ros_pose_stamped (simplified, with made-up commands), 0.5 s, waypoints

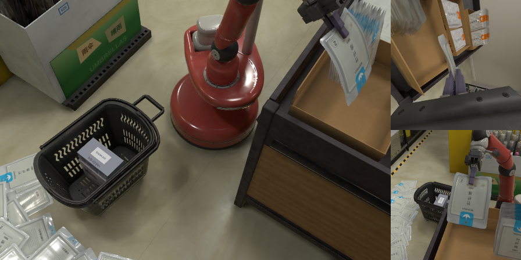R 507 169 1098, 58 56 -59, 42 41 81, 2. Camera 1154 -358 1817, -51 11 -86, 19 98 2
pose: {position: {x: 0.5067, y: 0.1690, z: 1.0977}, orientation: {x: 0.347, y: 0.821, z: 0.418, w: 0.174}}
gripper: {position: 0.0023}

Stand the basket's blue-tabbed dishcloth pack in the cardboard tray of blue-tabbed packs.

pose: {position: {x: 0.4912, y: 0.1695, z: 1.0015}, orientation: {x: 0.372, y: 0.901, z: 0.205, w: 0.085}}
gripper: {position: 0.0000}
